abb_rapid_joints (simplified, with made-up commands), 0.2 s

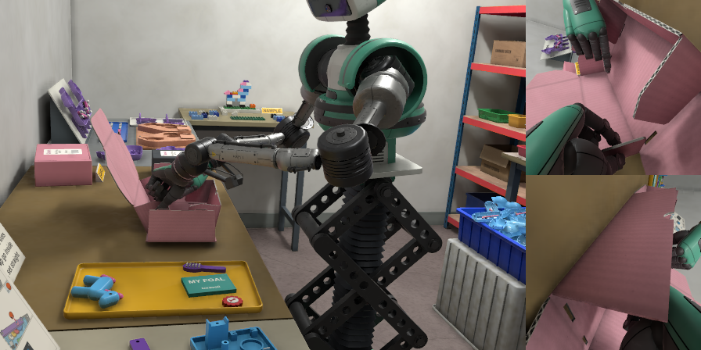R joints 16 38 -40 114 16 -35 -48, 508 -85 34, 82 -14 -56, 13 99 -5, 49, tips 17 3 124, 15 91 126, 6 43 74, -10 40 66, -21 39 60. L joints 54 53 -65 101 71 -38 -57, 548 136 57, 54 5 -84, -7 100 2, 0, tips 17 -42 124, 22 -54 124, 5 -40 62, -10 -37 59, -21 -38 54. Torso joints 256. Base. Camera 546 1434 495, -18 -95 -25, -98 17 6
T_ROB_R: MoveAbsJ [15.6,38.0,-40.1,114.3,15.6,-35.1,-48.3], v10, fine, tool0;
T_ROB_R: g_MoveTo 49.3;
T_ROB_R: Set_thumb [17.0,2.7,123.7];
T_ROB_R: Set_index [15.3,90.5,125.6];
T_ROB_R: Set_middle [6.3,43.4,74.4];
T_ROB_R: Set_ring [-10.1,40.0,66.1];
T_ROB_R: Set_little [-21.3,38.9,59.7];
T_ROB_L: MoveAbsJ [54.4,53.1,-65.3,101.4,71.4,-38.0,-57.1], v10, fine, tool0;
T_ROB_L: g_MoveTo 0.0;
T_ROB_L: Set_thumb [16.7,-41.8,123.7];
T_ROB_L: Set_index [21.8,-54.0,124.1];
T_ROB_L: Set_middle [5.0,-40.4,62.2];
T_ROB_L: Set_ring [-9.7,-37.4,58.7];
T_ROB_L: Set_little [-21.1,-37.8,54.1];
Set_torso [256.5];
Set_base [0.0,0.0,0.0];

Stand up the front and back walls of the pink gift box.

T_ROB_R: MoveAbsJ [15.3,37.6,-40.0,113.8,14.6,-34.6,-48.3], v10, fine, tool0;
T_ROB_R: g_MoveTo 49.1;
T_ROB_R: Set_thumb [17.9,3.7,123.9];
T_ROB_R: Set_index [15.2,91.1,125.6];
T_ROB_R: Set_middle [6.3,43.4,74.0];
T_ROB_R: Set_ring [-10.1,40.0,65.6];
T_ROB_R: Set_little [-21.0,38.8,59.7];
T_ROB_L: MoveAbsJ [47.4,55.6,-64.4,107.9,50.4,-29.7,-44.6], v150, fine, tool0;
T_ROB_L: Set_thumb [18.4,-59.1,116.4];
T_ROB_L: Set_index [20.1,-42.2,119.3];
T_ROB_L: Set_middle [6.9,-40.4,67.2];
T_ROB_L: Set_ring [-9.8,-37.4,58.5];
T_ROB_L: Set_little [-21.3,-37.8,54.9];
Set_base [0.0,-0.1,0.0];
